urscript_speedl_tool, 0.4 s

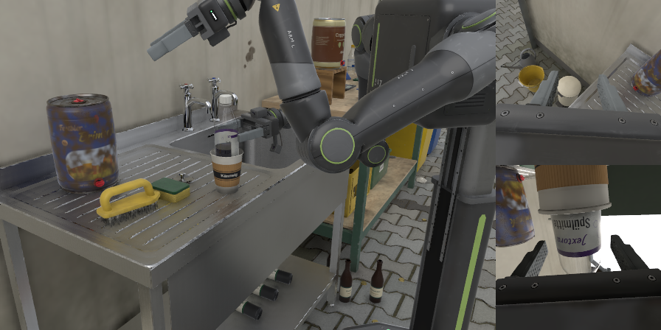R -43 317 1082, -80 9 -59, 59 0 -81, 89. L -148 66 721, -84 53 -7, -13 -6 99, 55. Camera 756, 0 35 94, 100 0 0

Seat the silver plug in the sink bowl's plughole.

speedl(in_tool([-0.015, -0.026, -0.102, -0.15, 0.17, -0.10]), a=5) # right
rq_move(48) # right
speedl(in_tool([0.000, 0.000, -0.001, 0.00, 0.00, 0.00]), a=5) # left
rq_move(128) # left
